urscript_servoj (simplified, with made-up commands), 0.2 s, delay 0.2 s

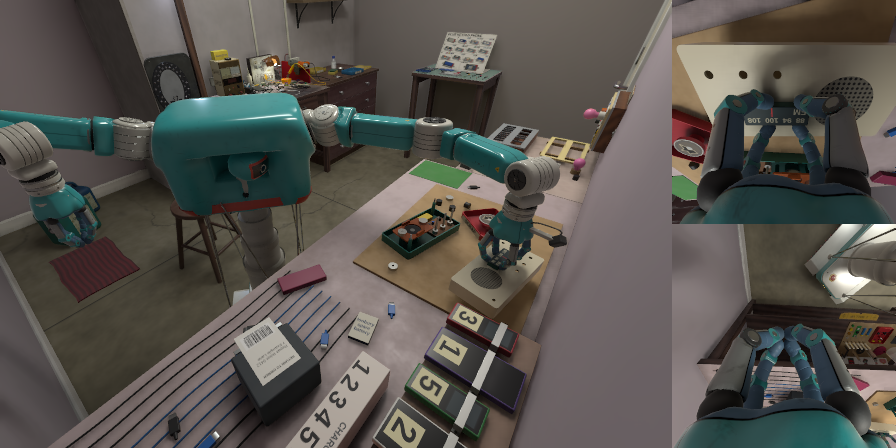R joints 106 90 -83 124 113 -88 -33, 369 -318 177, 0 0 -100, 3 100 0, 5, tips 0 -9 124, 9 0 124, 0 9 123, -9 0 123. L joints 72 73 -57 49 -93 95 -25, 531 596 89, 0 1 -100, 96 -28 0, 34, tips 0 24 123, 24 0 122, 0 -23 123, -23 0 122. Torso joints 337. Base. Camera 984 138 598, -79 13 -60, 18 98 -2
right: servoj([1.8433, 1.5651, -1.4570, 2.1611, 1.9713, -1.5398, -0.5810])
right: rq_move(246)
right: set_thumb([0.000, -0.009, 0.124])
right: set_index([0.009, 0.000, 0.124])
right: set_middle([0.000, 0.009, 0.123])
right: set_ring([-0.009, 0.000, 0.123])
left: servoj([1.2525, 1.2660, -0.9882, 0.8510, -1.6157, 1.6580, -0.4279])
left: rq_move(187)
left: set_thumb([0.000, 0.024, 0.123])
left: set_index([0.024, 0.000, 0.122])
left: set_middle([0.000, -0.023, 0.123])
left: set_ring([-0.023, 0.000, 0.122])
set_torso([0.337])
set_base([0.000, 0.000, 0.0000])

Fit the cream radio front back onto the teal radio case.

right: rq_move(247)
right: set_thumb([0.000, -0.009, 0.123])
right: set_index([0.010, 0.000, 0.123])
left: servoj([1.1610, 1.5499, -0.9061, 1.3313, -1.4692, 1.7126, -0.1992])
left: rq_move(217)
left: set_thumb([0.000, 0.006, 0.115])
left: set_index([0.001, 0.000, 0.110])
left: set_middle([0.000, 0.003, 0.109])
left: set_ring([0.001, 0.000, 0.110])
set_base([0.000, 0.000, -0.0002])
